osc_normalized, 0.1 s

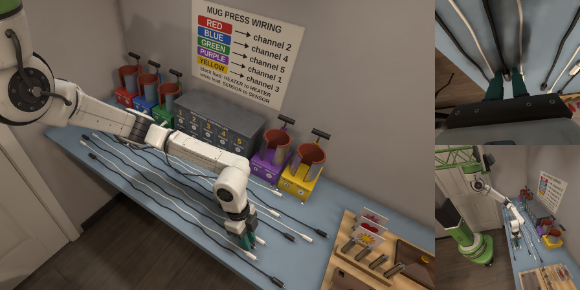R 593 -382 17, 0 -42 -91, 100 -1 0, 22. Base. Camera 228 -443 736, 63 36 -69, 55 -83 8

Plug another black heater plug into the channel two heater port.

[0.000, 0.000, 0.000, 0.000, 0.000, 0.000, 1.00, 0.000, 0.000, 0.000]
